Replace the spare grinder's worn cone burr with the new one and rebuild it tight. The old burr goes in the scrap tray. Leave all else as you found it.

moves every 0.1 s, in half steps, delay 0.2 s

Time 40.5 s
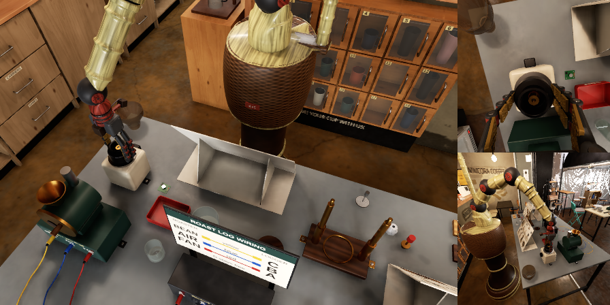C552 R397724432499600501592501460080e457580475

R504496500498384496500
R504496500498384496500
R504496500500384496500
R504496500500384496500
R504496500502384496500
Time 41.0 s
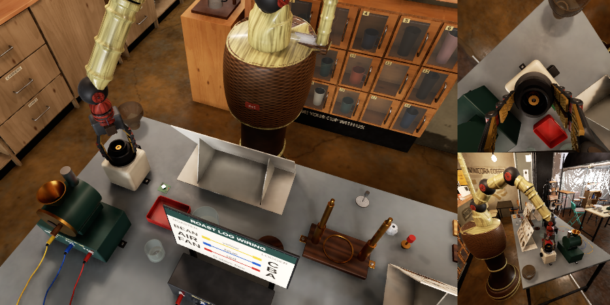C552 R397724432498600500581502558080e457579475

R504496500502384496500
R504496500502384498500
R504496500502382498500
R504496502502406498500
R504496502502452500500
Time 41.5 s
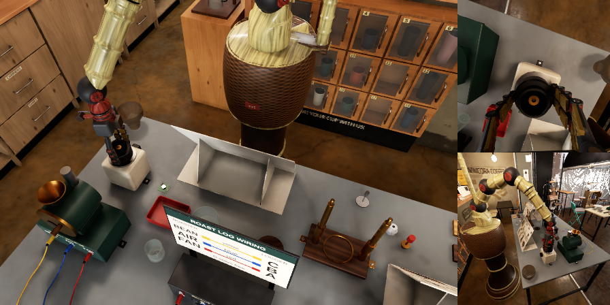C552 R397724432500600499493501600080e457580476

hold
hold
R504498502502500500510
hold
hold
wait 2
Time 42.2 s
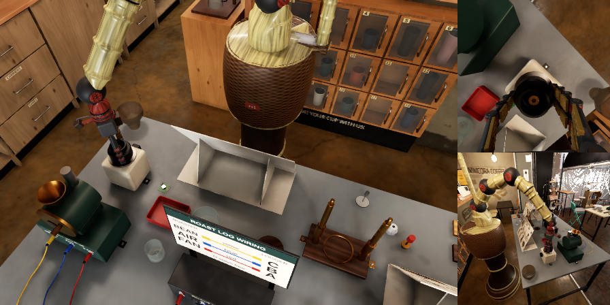C552 R397724432500600499462501593080e457580476

hold
R502494500500506500500
R502496500500544502500
R502496502500588502500
R504496502502612502500
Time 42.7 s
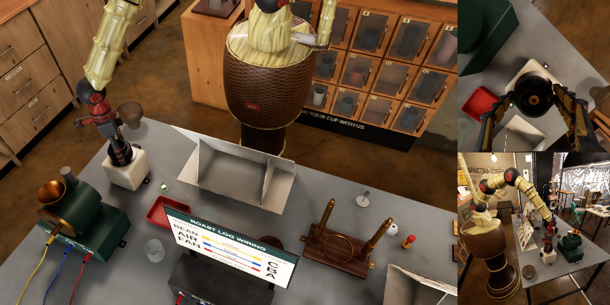C552 R397724432500600500466500594091e457580475

R504494502502616500500
R504496500500616500500
R502498502500618502500
R502496502502618502500
R502494500502616502500
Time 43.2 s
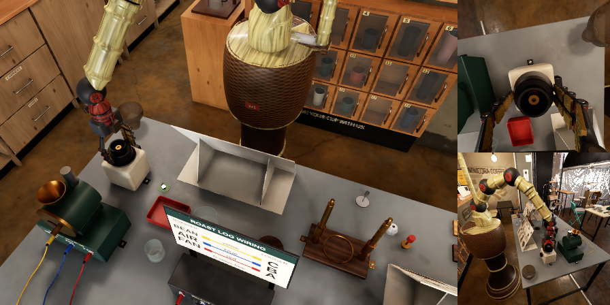C552 R397724432500600500559500581090e457580475

R502494500502616500500
R502496500500616500500
R502496502500616502500
R504496502502616502500
R504496502502616500500
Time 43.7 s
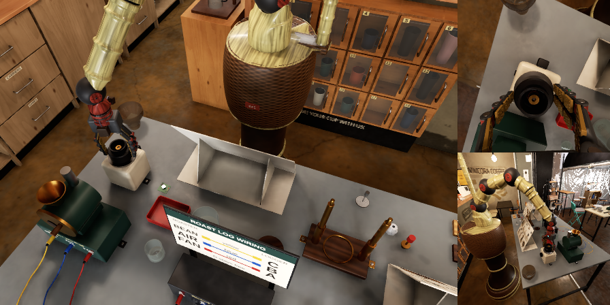C552 R397724432500600500600500491090e457580475

R504496500500616500500
R502496502500616502500
R502496502502616502500
R502496502502616500500
R504496500500616500500
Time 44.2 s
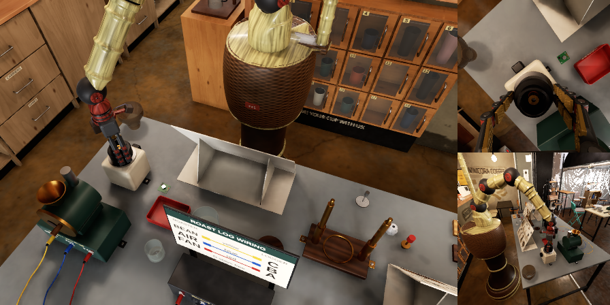C552 R397724432500600500544500410091e457580476

R502496500500616502500
R504496502502616502500
R504496502502616500500
R504496500500608500484
R502496500500570500500
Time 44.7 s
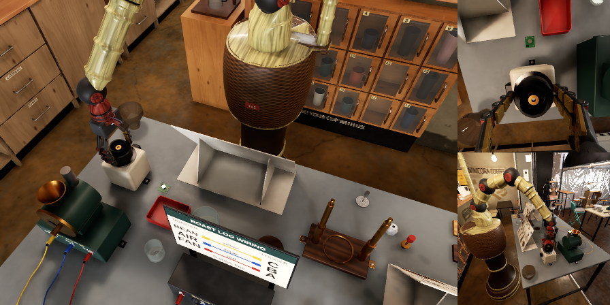C552 R397724432500600500446500416090e457580476

R504496502500528500500
hold
R504496502
hold
hold
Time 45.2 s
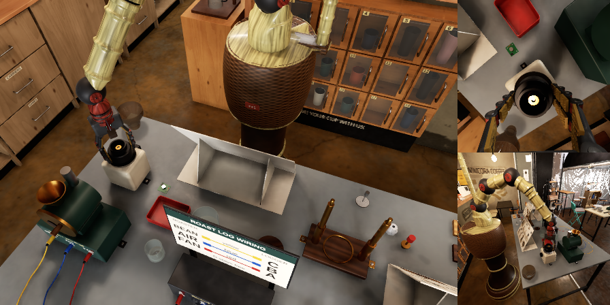C552 R397724432500600500417500445081e457580476

R502496502500500502494
R502496502500492502500
R502496502500454500500
R502496502498412500500
R502496502498388500500
R502496502498384500500
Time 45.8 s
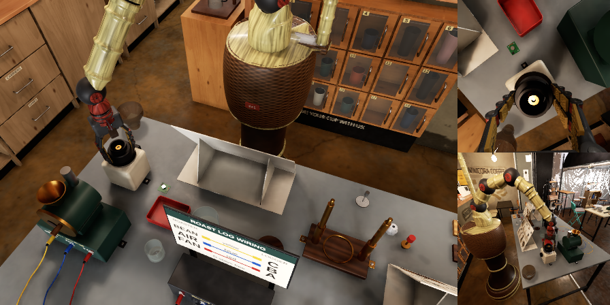C552 R397724432500600500424500435080e457580476

R502496500498384500500
R502496500498384498500
R502496500498384498500
R502494500498384498500
R502494500496384498500
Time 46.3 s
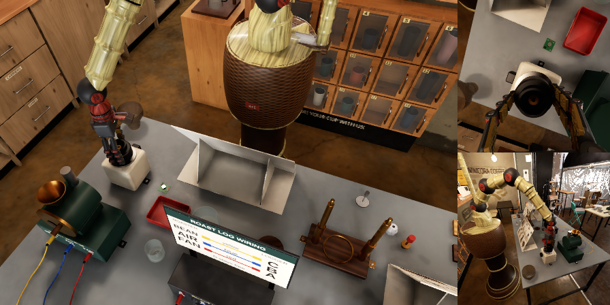C552 R397724432499600501514501401080e458581475

R502494500496384496500
R502494500498384496500
R502494500498384496500
R502494500498384496500
R502494500498384496500
